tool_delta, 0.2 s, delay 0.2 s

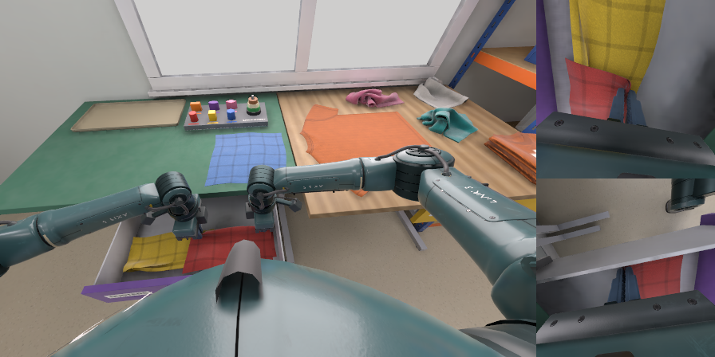R -15 549 291, -1 100 1, 11 1 -99, 3. L -206 550 270, -1 100 0, -10 0 100, 7. Base. Head -6 49. Camera 1244, 0 75 66, 100 0 0

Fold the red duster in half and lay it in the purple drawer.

R500500500499500500537 L500500500500500500533 B500500500
